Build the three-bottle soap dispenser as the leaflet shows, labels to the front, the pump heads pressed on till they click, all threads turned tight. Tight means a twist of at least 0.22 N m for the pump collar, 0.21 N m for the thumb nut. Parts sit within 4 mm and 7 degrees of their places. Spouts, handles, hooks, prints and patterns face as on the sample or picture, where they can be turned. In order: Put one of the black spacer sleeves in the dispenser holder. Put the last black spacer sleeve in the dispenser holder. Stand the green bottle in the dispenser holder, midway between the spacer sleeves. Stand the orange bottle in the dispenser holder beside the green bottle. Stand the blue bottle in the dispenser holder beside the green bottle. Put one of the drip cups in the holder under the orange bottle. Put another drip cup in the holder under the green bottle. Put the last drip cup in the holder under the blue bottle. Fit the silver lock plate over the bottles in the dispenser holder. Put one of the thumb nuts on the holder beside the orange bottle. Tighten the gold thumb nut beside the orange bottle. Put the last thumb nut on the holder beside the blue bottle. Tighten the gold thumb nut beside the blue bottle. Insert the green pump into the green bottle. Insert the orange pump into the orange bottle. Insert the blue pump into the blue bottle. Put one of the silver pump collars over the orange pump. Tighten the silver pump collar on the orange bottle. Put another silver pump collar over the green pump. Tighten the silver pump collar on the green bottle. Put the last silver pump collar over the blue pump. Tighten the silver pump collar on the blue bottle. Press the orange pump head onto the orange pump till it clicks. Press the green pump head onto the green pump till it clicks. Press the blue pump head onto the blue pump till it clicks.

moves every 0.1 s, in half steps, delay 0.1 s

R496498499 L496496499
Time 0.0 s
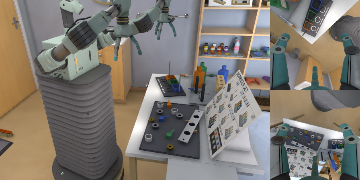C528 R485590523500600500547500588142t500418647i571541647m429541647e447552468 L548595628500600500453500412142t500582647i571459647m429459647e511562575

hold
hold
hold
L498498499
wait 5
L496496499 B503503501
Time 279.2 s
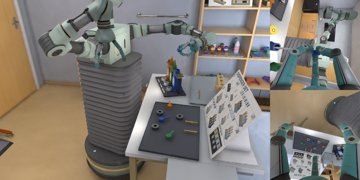C528 R466590501500600500546500589142t500418647i571541647m429541647e406567492 L572610588410512458516418444015t500511645i513493647m482491647e577592665

L496502502502498511500
hold
L496498502
hold
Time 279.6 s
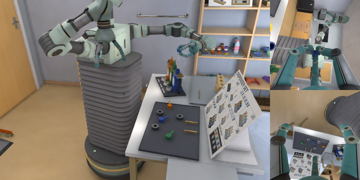C528 R466590501500600500546500589142t500418647i571541647m429541647e406567492 L572610588410506457522421443015t500511645i513493647m482491647e577594665

hold
hold
hold
L497498505
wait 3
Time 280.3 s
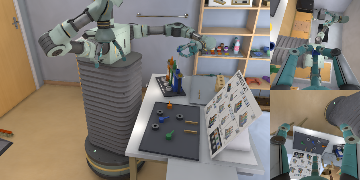C528 R466590501500600500546500589142t500418647i571541647m429541647e406567492 L572610588410506457522421443015t500511645i513493647m482491647e577594665

hold
L499502504498500499500
L499506504496498499500
L499512504
L499512504
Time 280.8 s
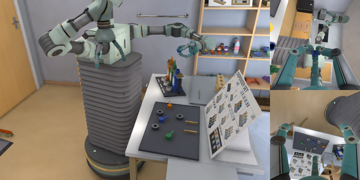C528 R466590501500600500546500589142t500418647i571541647m429541647e406567492 L572611588410505456523420445015t500511645i513493647m482491647e577595666

L498512503
L498512503
L498510503
L498506503
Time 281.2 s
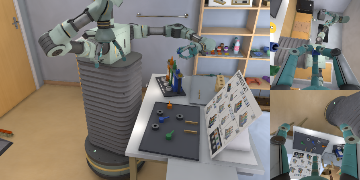C528 R466590501500600500546500589142t500418647i571541647m429541647e406567492 L572614588410505456523420445015t500511645i513493647m482491647e577597665

hold
hold
hold
L498512503e500504486
L499528502
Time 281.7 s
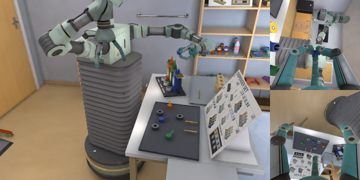C528 R466590501500600500546500589142t500418647i571541647m429541647e406567492 L572615588410505456523420445015t500511645i513493647m482491647e577597665

L499552502499500502500
L497568500
L496578502
L498574503
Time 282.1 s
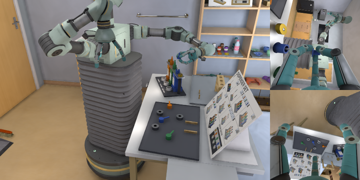C528 R466590501500600500546500589142t500418647i571541647m429541647e406567492 L572625588410504456523420445015t500511645i513493647m482491647e577603663

L497560505
L498546503
L496534502
L496526502i493500498m509502497
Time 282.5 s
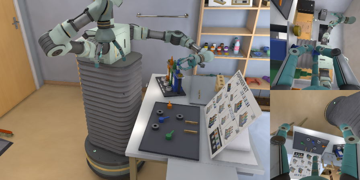C528 R466590501500600500546500589142t500418647i571541647m429541647e406567492 L572635588410504456523420445015t500511645i513493647m482491647e577609661

L498516503t500499500i498500499m503501499
Lt500501500i501500500m499500500
Lt500503500i502499500m498499500
Lt500504500i503498500m498498500
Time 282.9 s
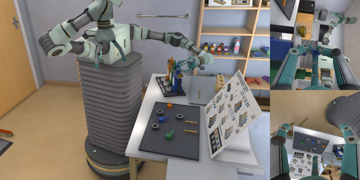C528 R466590501500600500546500589142t500418647i571541647m429541647e406567492 L572637588410504456523419446017t500512646i515493647m480491647e576611660

Lt500505500i504497500m497498500
Lt500514501i512491500m491494500
Lt500514501i514489500
Li514489500m496497500
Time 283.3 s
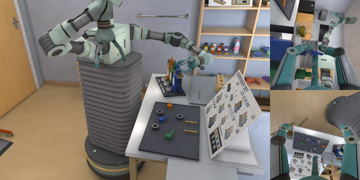C528 R466590501500600500546500589142t500418647i571541647m429541647e406567492 L572637588410504456523419446037t500525646i523490646m474486647e576611660

Lt500505500i510490500
hold
hold
Li503494501
